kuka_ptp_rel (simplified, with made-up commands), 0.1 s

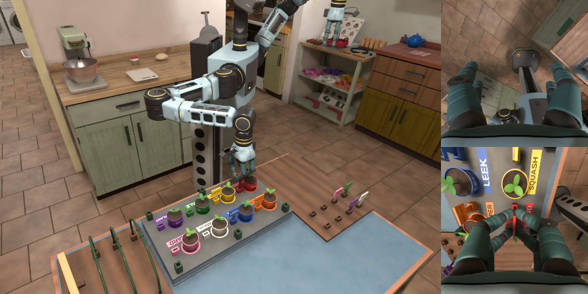R joints 94 130 -94 137 -93 91 40, 222 -460 127, 0 -1 -100, -84 55 0, 0, tips 18 -7 132, 19 8 132, -19 6 131, -19 -9 131. L joints 158 30 -127 81 -37 106 -51, 415 186 464, 0 0 -100, 0 -100 0, 112, tips 19 66 131, 19 -66 131, -19 -66 131, -19 66 131. Torso joints 690. Base. Camera 422 -1180 753, -30 77 -57, 93 37 1

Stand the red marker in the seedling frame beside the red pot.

R: PTP_REL {A1 -0.22, A2 0.04, A3 -0.43, A4 0.00, A5 -0.34, A6 -0.51, A7 -0.02}
